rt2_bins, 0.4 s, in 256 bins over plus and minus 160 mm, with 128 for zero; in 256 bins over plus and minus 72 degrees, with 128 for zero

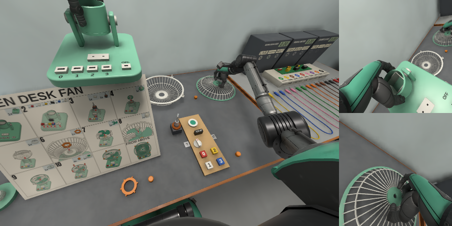R 640 -509 30, 0 1 -100, 99 -14 0, 27, tips 16 19 107, 16 76 107, 6 44 63, -10 42 56, -22 42 51. L 550 40 389, -1 0 -100, -92 40 1, 61, tips 14 -8 125, 22 -85 126, 6 -84 125, -10 -43 56, -22 -42 51. Base. Camera 145 -25 468, 61 -23 -76, -30 -95 5

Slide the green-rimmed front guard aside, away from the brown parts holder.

0 129 128 128 128 128 128 225 128 128 128 128 128 128 128 129 128 127 129 127 128 128 128 128 128 128 128 128 128 132 129 128 127 128 128 128 128 128 128 128 128 128 128 128 128 128 128 128
